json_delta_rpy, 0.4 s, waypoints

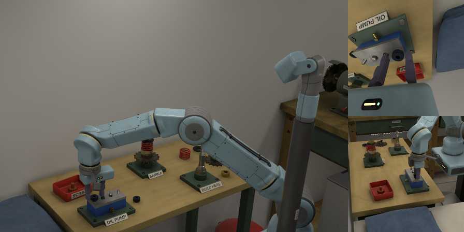R 492 483 86, 0 1 -100, 8 100 1, 37. Base. Camera -824 1228 1029, 71 -58 -40, -61 -79 6

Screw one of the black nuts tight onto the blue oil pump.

{"arm": {"position": {"x": -13.7, "y": -5.7, "z": 0.3}, "rotation": {"roll": -0.7, "pitch": -0.5, "yaw": 53.2}}}
